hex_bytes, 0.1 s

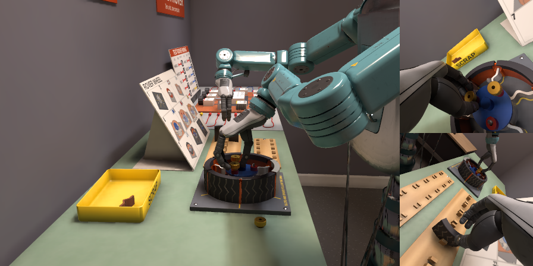R 92 294 1244, 0 100 0, -14 0 -99, 24, tips 15 27 125, 24 66 125, 7 66 125. L 79 309 807, 0 100 -1, 98 0 19, 24, tips 15 -28 125, 23 -66 126, 6 -67 125. Base. Camera 387, -1 27 96, 100 2 0

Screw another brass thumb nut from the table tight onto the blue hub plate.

800800800800800800C1080080080080080080080080080080080080080080384ED748008008008008187FA800815800800800800
